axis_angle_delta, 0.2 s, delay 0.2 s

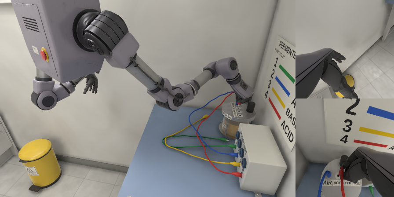R 630 -446 196, 30 19 -94, 18 -97 -14, 1, tips 12 35 126, 21 58 128, 5 44 122, -12 43 56, -28 41 51. L 211 307 154, -47 -2 -88, -78 -47 42, 96, tips 15 12 123, 26 -105 124, 5 -106 125, -16 -106 122, -40 -102 103. Base. Camera -289 -712 713, 61 62 -50, 70 -72 -4

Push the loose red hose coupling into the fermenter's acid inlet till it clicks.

right position: -1.4 1.4 0.7; rotation: -0.03 0.18 0.98 18.3; gripper: 0.0; thumb: 0.5 2.2 -0.7; index: -0.1 -1.8 -0.6; middle: 0.0 -0.1 -0.1; ring: 0.0 0.0 0.0; little: 0.0 0.0 0.0
left position: 0.0 0.0 0.0
base: 0.0 0.0 0.0
